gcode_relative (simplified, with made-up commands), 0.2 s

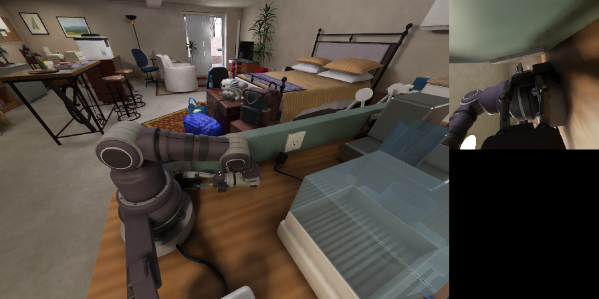R 98 43 65, -91 41 5, -3 5 -100, 39. Camera 43 -264 401, 39 70 -60, 87 -49 0

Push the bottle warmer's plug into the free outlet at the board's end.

G91 G1 X-0.6 Y0.5 Z-0.1 A0.0 B0.0 C0.0 S1.2
